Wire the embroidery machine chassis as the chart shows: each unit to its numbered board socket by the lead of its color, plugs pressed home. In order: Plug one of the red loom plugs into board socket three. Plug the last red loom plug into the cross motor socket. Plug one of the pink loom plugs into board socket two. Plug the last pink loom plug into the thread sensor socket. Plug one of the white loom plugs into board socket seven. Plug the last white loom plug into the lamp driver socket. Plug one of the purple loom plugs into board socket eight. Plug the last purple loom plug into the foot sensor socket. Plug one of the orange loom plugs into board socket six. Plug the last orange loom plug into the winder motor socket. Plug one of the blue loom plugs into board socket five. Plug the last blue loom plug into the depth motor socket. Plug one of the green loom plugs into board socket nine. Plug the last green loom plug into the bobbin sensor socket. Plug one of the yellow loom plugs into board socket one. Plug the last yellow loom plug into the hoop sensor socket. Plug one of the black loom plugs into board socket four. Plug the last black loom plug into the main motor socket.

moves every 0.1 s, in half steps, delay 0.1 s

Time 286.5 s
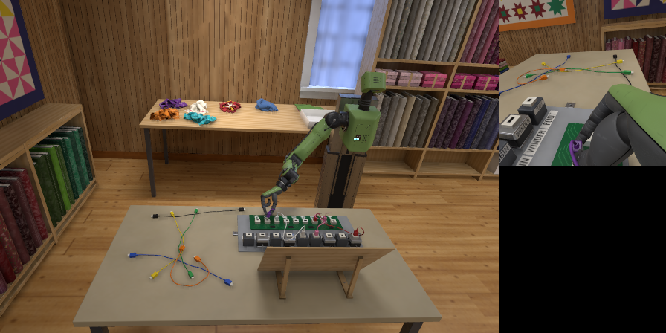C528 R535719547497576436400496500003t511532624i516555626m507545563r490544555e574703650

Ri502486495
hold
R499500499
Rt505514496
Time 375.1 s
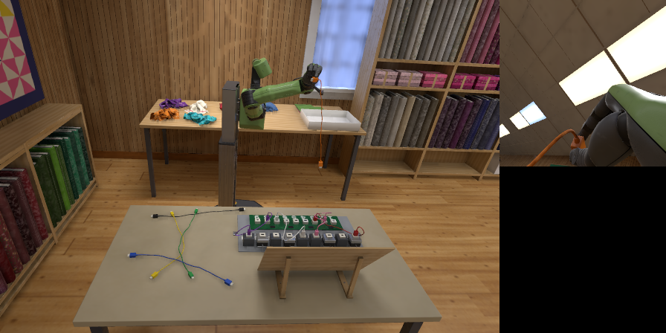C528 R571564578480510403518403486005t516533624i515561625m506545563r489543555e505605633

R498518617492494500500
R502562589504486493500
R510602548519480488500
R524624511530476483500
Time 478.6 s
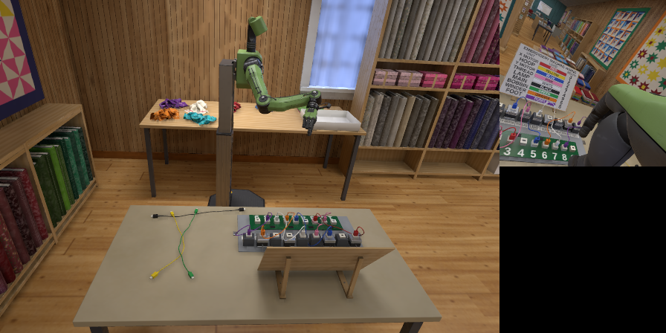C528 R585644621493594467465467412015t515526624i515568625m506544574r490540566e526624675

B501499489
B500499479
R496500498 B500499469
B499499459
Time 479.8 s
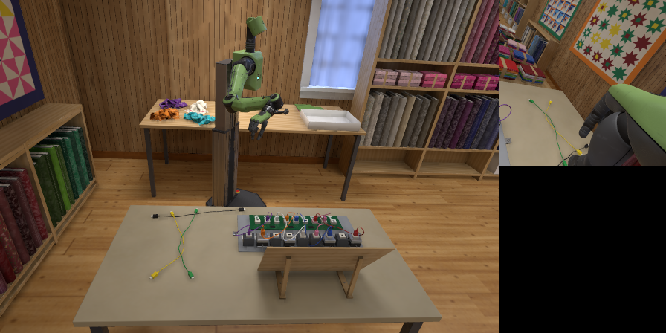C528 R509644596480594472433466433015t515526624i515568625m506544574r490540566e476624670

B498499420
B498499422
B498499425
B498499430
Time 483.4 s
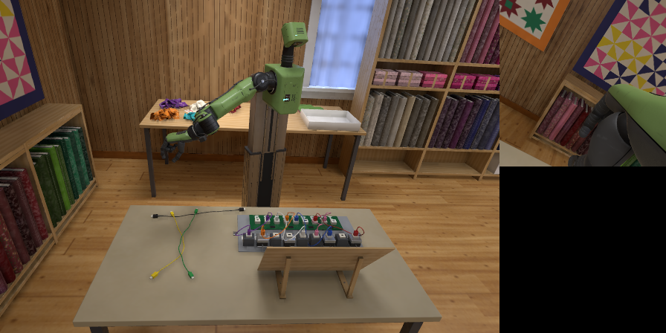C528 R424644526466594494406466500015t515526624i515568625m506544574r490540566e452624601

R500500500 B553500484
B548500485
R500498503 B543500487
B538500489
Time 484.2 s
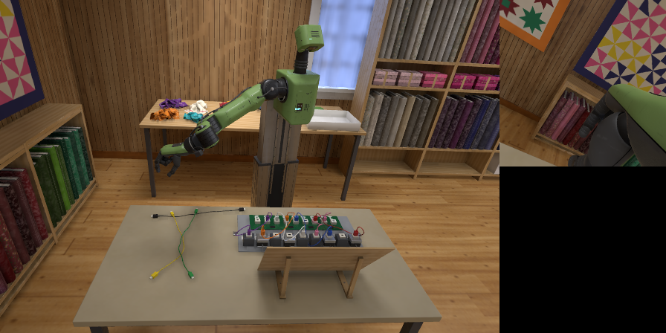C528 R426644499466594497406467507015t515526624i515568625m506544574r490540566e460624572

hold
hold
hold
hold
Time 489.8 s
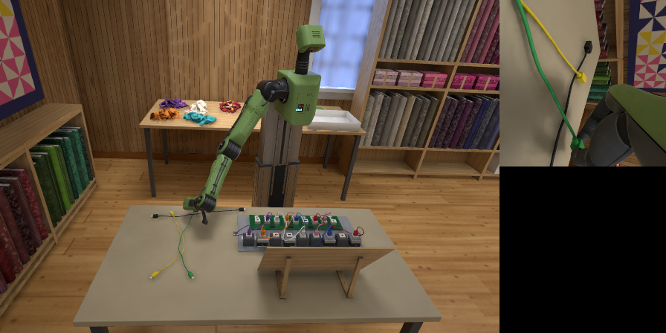C528 R442729560513565575401501516002t515535624i516558625m506544567r490541558e483654577

R446406430491496503500
R440412425481490507500
R440414422477484511500m500501498r500501499
R441412423476482512500
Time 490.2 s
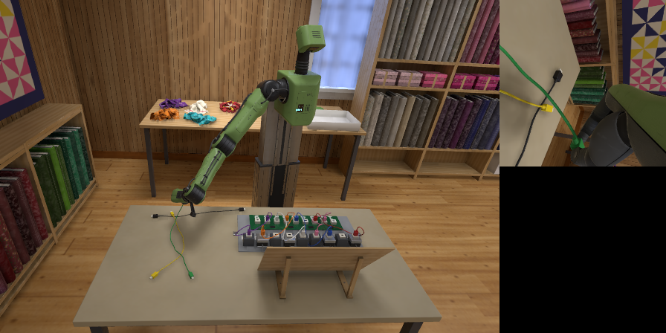C528 R431709545511568572401501514002t515535624i516558625m506544564r490542557e476645570

R446408425474480513500
R449404425474480513500
R454402428475478515500
R460398431475478515500
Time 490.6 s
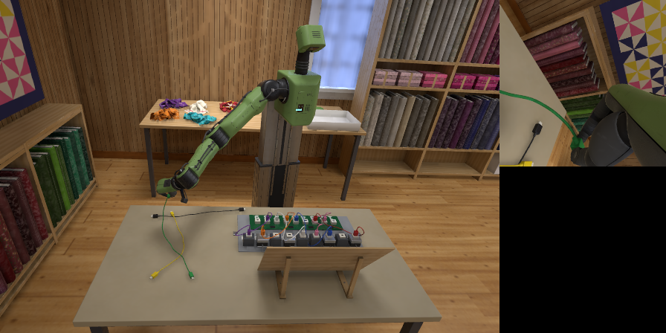C528 R418690528494581558400493500002t515535624i516558625m506545562r490543556e468636569

R465394434475478518500
R469390435475478518500
R476386440478476518500
R483384444480474519500
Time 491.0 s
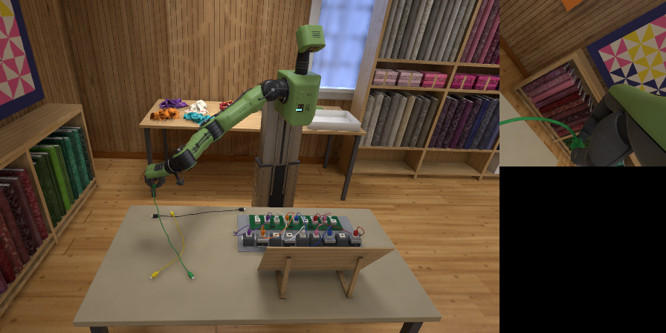C528 R409667512475588540403479486002t515535624i516558625m506545562r490543556e462627569

R490382446478474521500
R496378449478474521500
R504378455481474521500
R511378459482474522500
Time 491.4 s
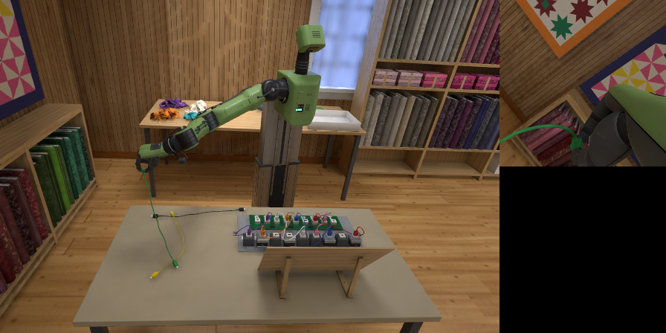C528 R406641499456588519412462473002t515535624i516558625m506545562r490543556e456618571

R518376464482474522500
R524376467484474524500
R532376470484472524500
R540380476485472525500
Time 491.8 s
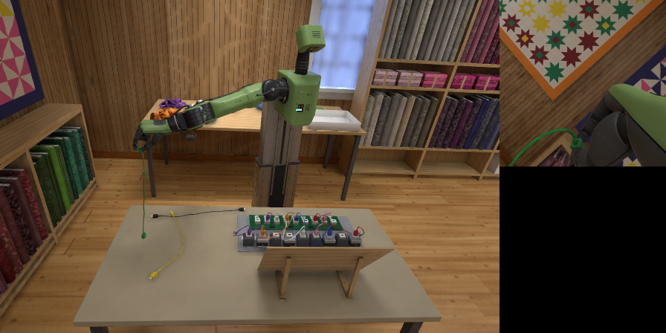C528 R409613490440580498426444463002t515535624i516558625m506545562r490543556e452608573

R549380479486472526500
R556382483486472526500
R564386489488472528500
R571390494489472529500
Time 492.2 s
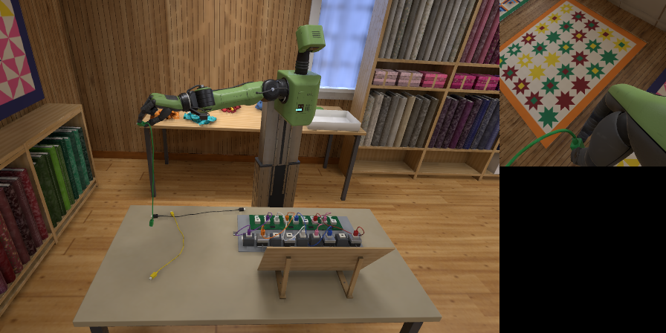C528 R419586485428566476448427456002t515535624i516558625m506545562r490543556e448598576

R578396498489472529500
R583400504489472529500
R589408507492472529500
R590418511495472530500
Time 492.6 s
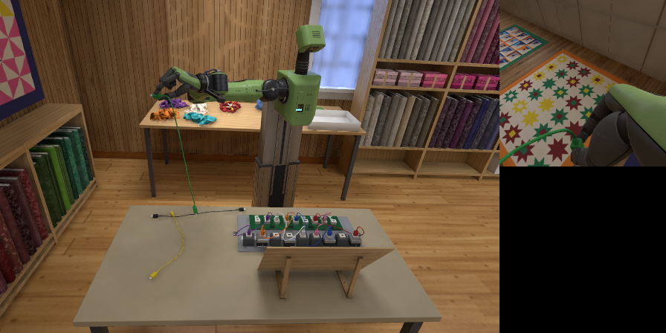C528 R435562484423546456475415454002t515534624i516558625m506545562r490543556e446586580

R580434512495476527500
R565452510495482521500
R537474507498490513500
hold
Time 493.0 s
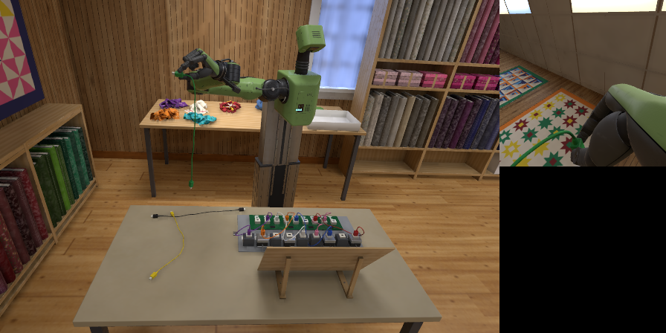C528 R452547486425529441501411455002t515534624i516558625m506545562r490543556e446577583

hold
hold
R501500499
hold
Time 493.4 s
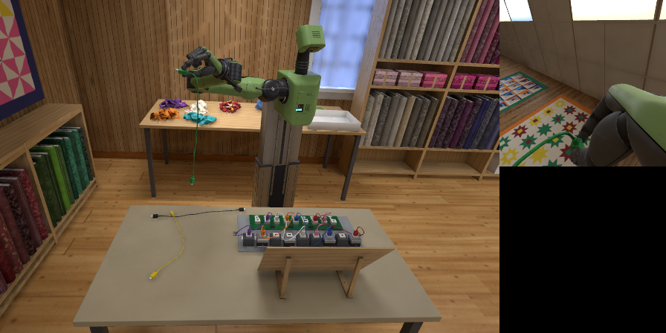C528 R454546486425528440503411455002t515534624i516558625m506545562r490543556e446577583

hold
hold
hold
hold
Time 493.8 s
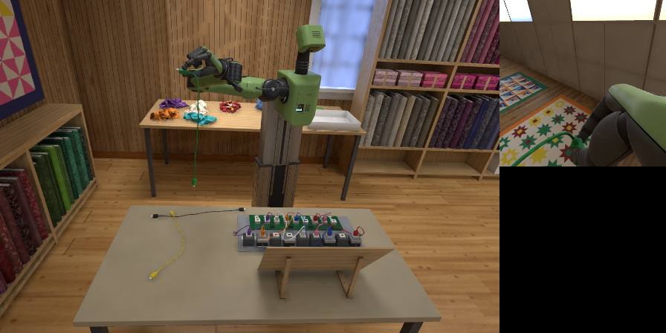C528 R454546486425527440503410456002t515534624i516558625m506545562r490543556e446576584

hold
R501498501
hold
hold
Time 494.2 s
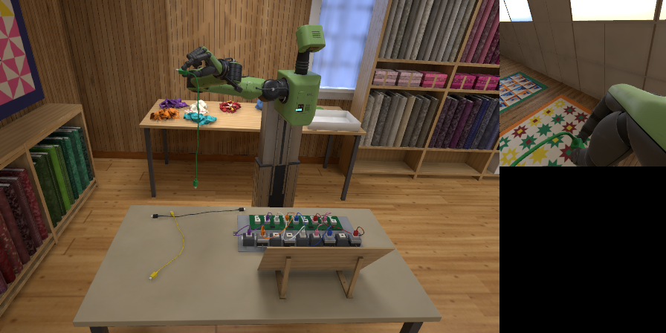C528 R454546486425527440503410456002t515534624i516558625m506545562r490543556e446576583

hold
hold
hold
hold
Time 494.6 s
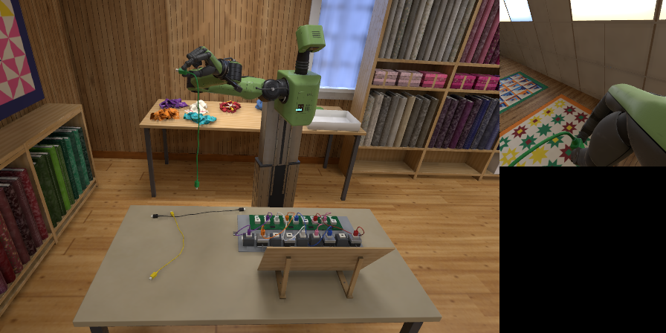C528 R454546486425527440503410456002t515534624i516558625m506545562r490543556e446576583

hold
hold
hold
hold
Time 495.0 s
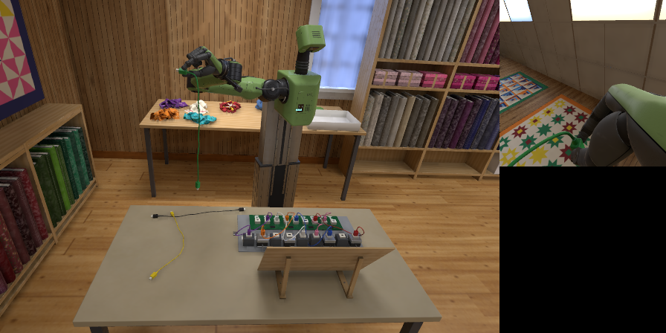C528 R454546486425527440503410456002t515534624i516558625m506545562r490543556e446576583

B498500500
B492500499
B482500497
B472500496
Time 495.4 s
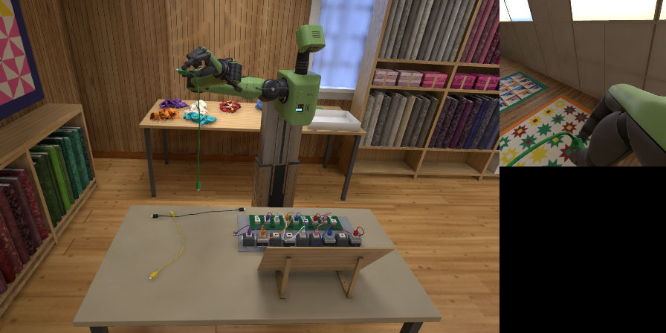C528 R453546486425527440503411455002t515534624i516558625m506545562r490543556e445576585

B464500496
B456500495
B449500493
B443500492
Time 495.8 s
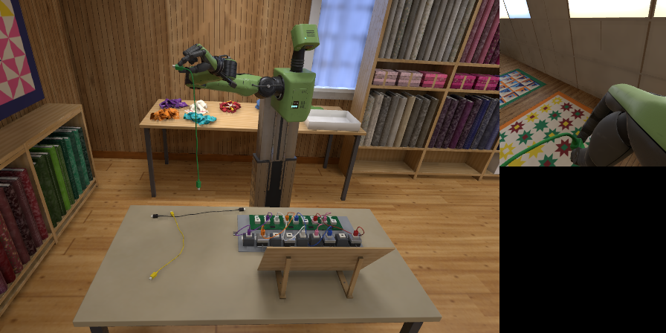C528 R447546503424527441502411455002t515534624i516558625m506545562r490543556e440576601

B439501491
B434501490
B432501491
Ri502488496 B432500491
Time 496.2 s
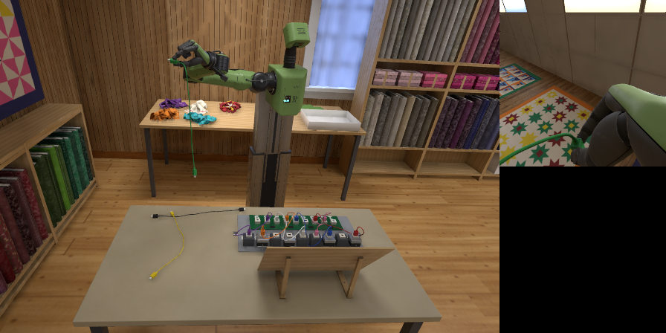C528 R435546532423527443501411455002t515534624i516558625m506545562r490543556e432576630

B432501491
B434501490
B436501491
B441500493
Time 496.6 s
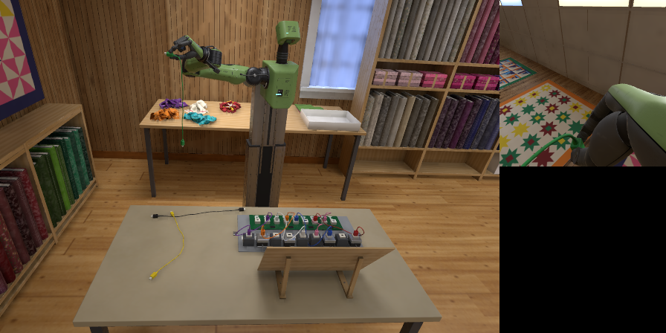C528 R424546565421527445500410455002t515535624i516558625m506545562r490543556e423576663

B446500493
B453500493
B460500493
B468500495
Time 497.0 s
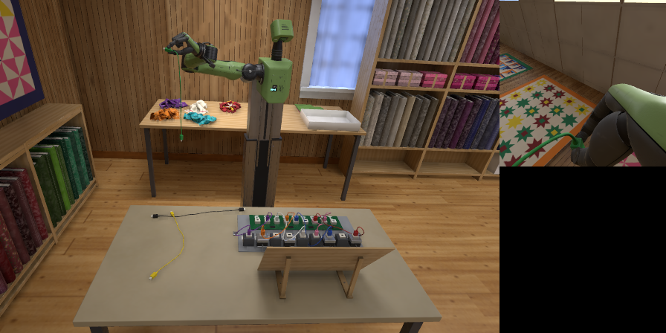C528 R416546592420527447499410456002t515535624i516558625m506545562r490543556e417576689

B477500496
B487500498
B495500500
B498500506
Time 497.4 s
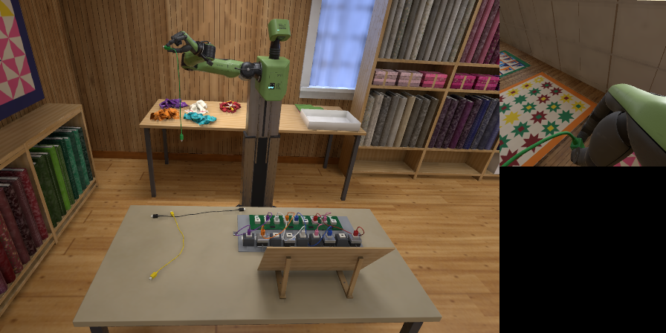C528 R412546604419527448498410456002t515535624i516558625m506545562r490543556e415576700

B497500516
B494500527
B491500537
R504498504 B489500546
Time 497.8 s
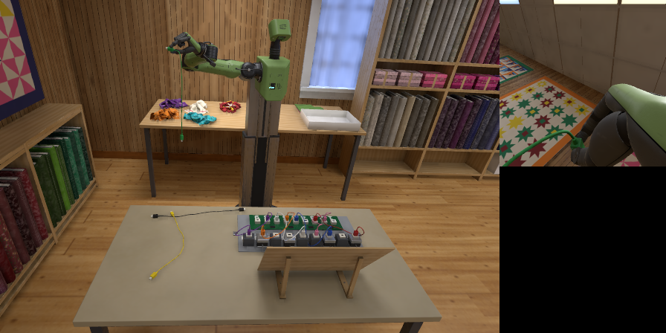C528 R418546598422528444500411455002t515535624i516558625m506545562r490543556e417576697

B488499553
B486499561
R503500497500500500500 B484499567
B482499572
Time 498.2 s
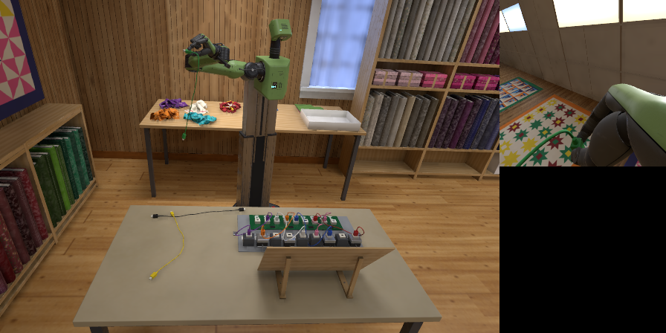C528 R442546587431527433508410456002t515535624i516558625m506545562r490543556e424575684

R501498504 B482499576
B481499578
R503500500500498500500 B481499581
B481499580
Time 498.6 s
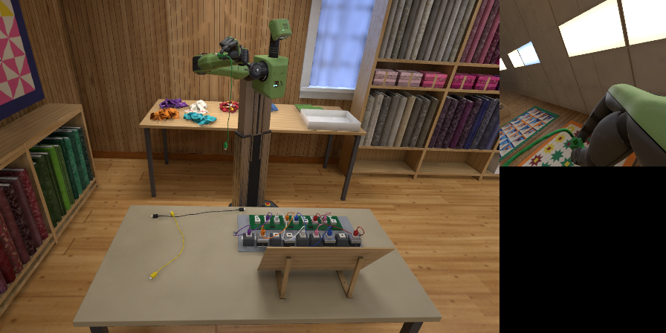C528 R477546578448527419517410459002t515535624i516558625m506545562r490543556e438575668

B481499579
B482499577
Rt503514495 B483499574
B484499568
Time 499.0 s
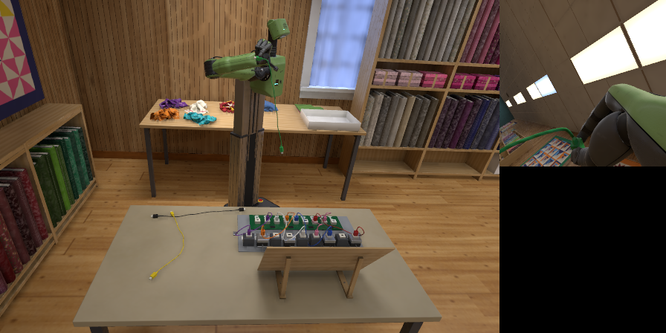C528 R521546577472527408527410465002t515535624i516559625m506545562r490543556e461576653

B485499561
R499500499 B487499553
B489499545
R497498500500500500500 B491499536
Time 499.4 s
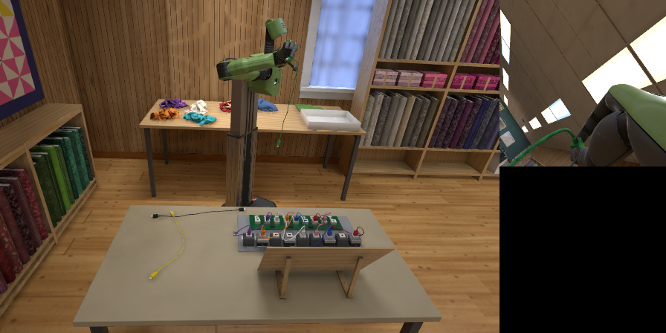C528 R546546582487527405533410470002t515535624i516559625m506545562r490543556e473576648

B494500526
B496500516
R499500499
hold
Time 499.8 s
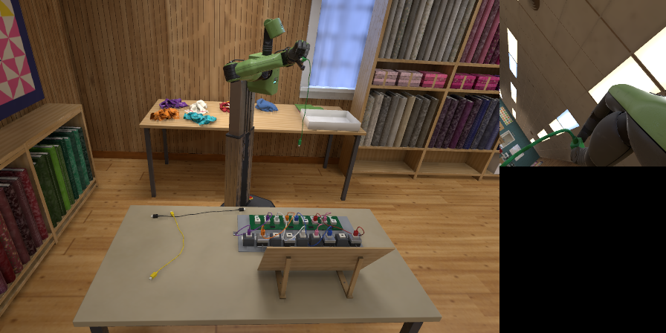C528 R560546587496527404535411473002t516535624i516559625m506545562r490543556e482578645

hold
hold
hold
hold
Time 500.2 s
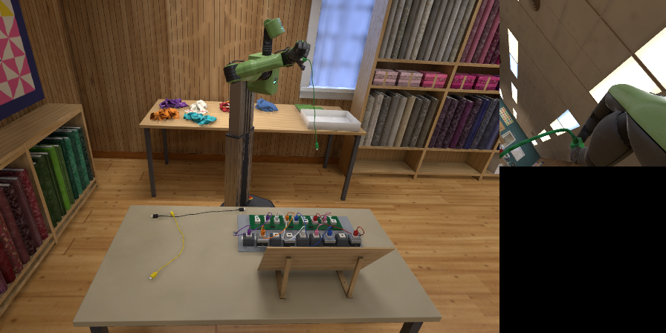C528 R559546586495528404535411473002t516535624i516559625m506545562r490543556e481578645

hold
R500500500500500500500
hold
hold
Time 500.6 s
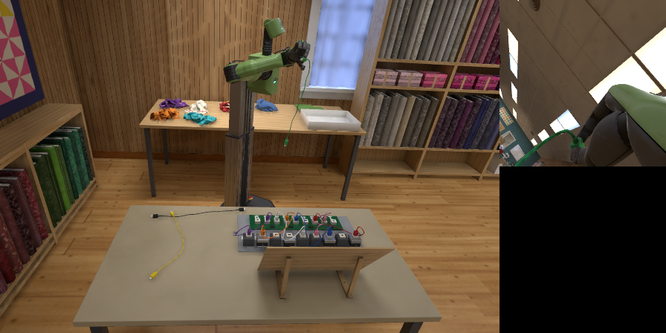C528 R559546586495528404535411473002t516535624i516559625m506545562r490543556e481578645

hold
hold
hold
Rt501513496
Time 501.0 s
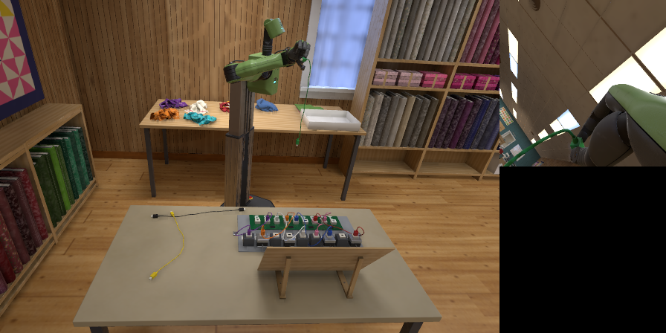C528 R559546586495528404535411473002t516535624i516559625m506545562r490543556e481578645

hold
hold
hold
hold
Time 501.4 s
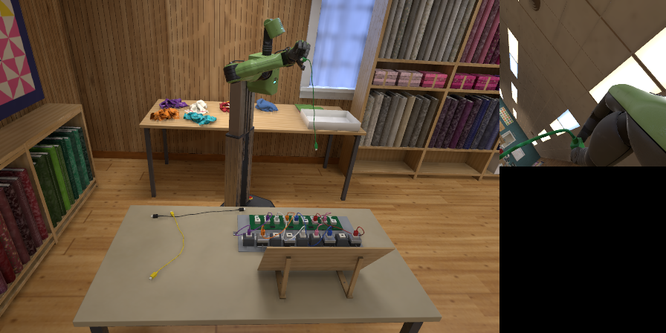C528 R559546586495528404535411473002t515535624i516559625m506545562r490543556e481578645

R501506501e500508500
R501516501e500516500
R500524500e500526500
R500530500e500534500
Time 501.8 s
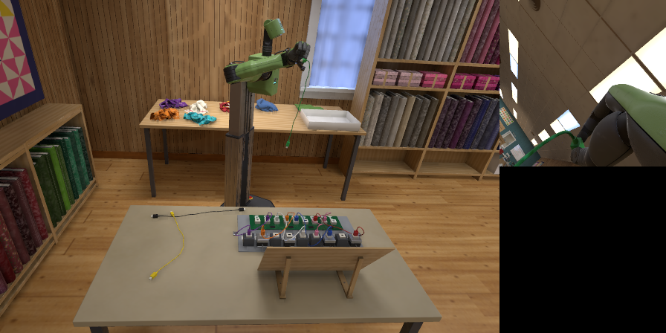C528 R559548586496528404535411473002t515535624i516559625m506545562r490543556e481579645

R500538500e500540500
R499546501e500544500
R499552501e500546500
R500554500e501546499
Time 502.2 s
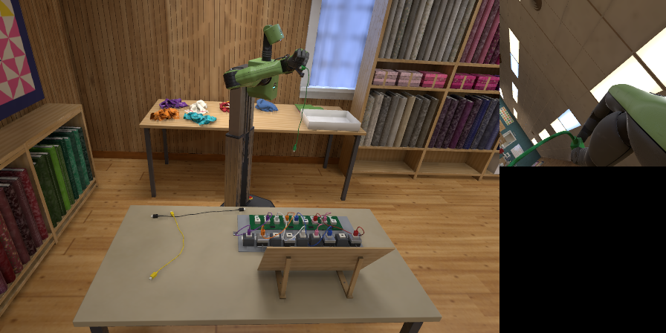C528 R559557586495528404535411472002t515535624i516559625m506545562r490543556e481590645

R500552500e501544499
R499546501e500546500
R499546501e501548499
R499546501e501548499
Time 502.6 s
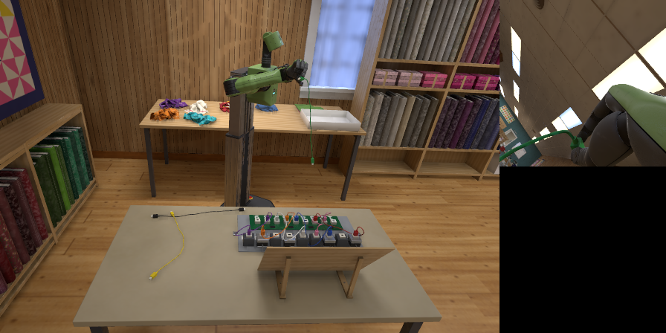C528 R559567586495528404535411472002t515535624i516559625m506545562r490543556e481597646

R499544501e500546500
R497544500e500546500
R497546500e501548499
R499546501e501546499
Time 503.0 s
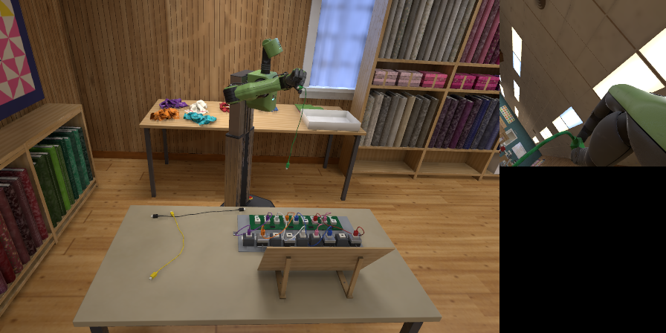C528 R559577586495528404535411472002t515535624i516559625m506545562r490543556e481607646

R499546501e500544500
R499546501e500544500
R499546501e500546500
R499546501e501546499
